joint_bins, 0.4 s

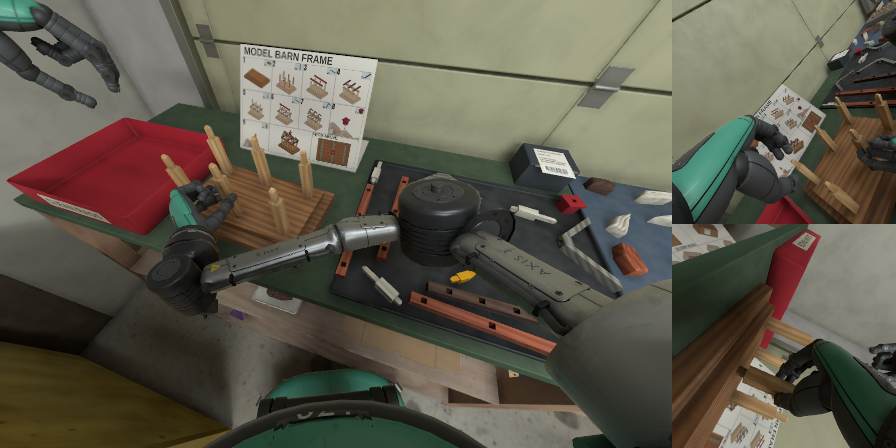R joints 77 -7 -98 95 -11 -90 14, 475 185 118, 88 -40 -25, 42 91 3, 15, tips 11 35 126, 21 65 127, 4 65 127, -10 40 66, -21 39 59. L joints 74 67 -36 84 117 -80 -43, 533 319 301, 18 -30 -94, -48 81 -34, 27, tips 15 -26 125, 24 -68 125, 6 -68 126, -10 -40 66, -21 -39 60. Torso joints 238. Base. Camera 137 -7 443, 62 -6 -78, -8 -100 1

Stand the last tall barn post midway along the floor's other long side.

124 128 132 130 124 127 122 47 126 110 133 128 137 130 128 137 131 128 128 128 128 128 128 128 128 128 129 128 128 128 71 128 128 128 128 128 128 128 128 128 128 128 128 128 128 128 128 128 128 128
